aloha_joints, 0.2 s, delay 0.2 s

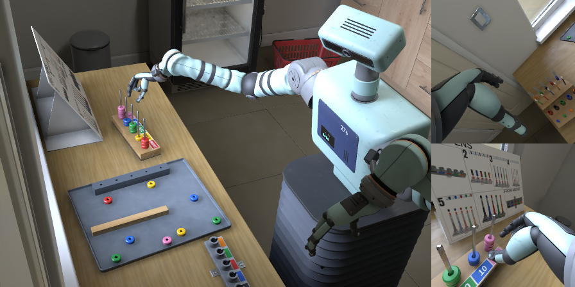R joints 11 53 28 87 57 -73 79, 501 -634 124, 49 21 -85, 43 -90 3, 21, tips 13 16 105, 12 62 106, 6 37 58. L joints 5 104 45 111 134 -108 66, 403 388 427, 0 0 -100, -100 0 0, 81, tips 13 10 103, 18 -89 104, 3 -90 105. Torso joints 207. Base. Camera 889 870 1137, -34 -71 -62, -92 39 6
[0.091, 1.816, 0.782, 1.937, 2.340, -1.883, 1.154, 1.00, 0.013, 0.010, 0.103, 0.018, -0.089, 0.104, 0.003, -0.090, 0.105, 0.188, 0.917, 0.484, 1.514, 1.001, -1.280, 1.380, 0.26, 0.013, 0.016, 0.105, 0.012, 0.062, 0.106, 0.006, 0.037, 0.058, 0.207, 0.000, 0.000, 0.000]

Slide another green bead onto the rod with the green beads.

[0.090, 1.818, 0.780, 1.936, 2.338, -1.879, 1.151, 1.00, 0.013, 0.010, 0.103, 0.018, -0.089, 0.104, 0.003, -0.090, 0.105, 0.129, 0.961, 0.506, 1.788, 1.226, -1.454, 1.482, 0.26, 0.013, 0.016, 0.105, 0.012, 0.063, 0.106, 0.005, 0.037, 0.062, 0.207, 0.000, 0.000, 0.000]
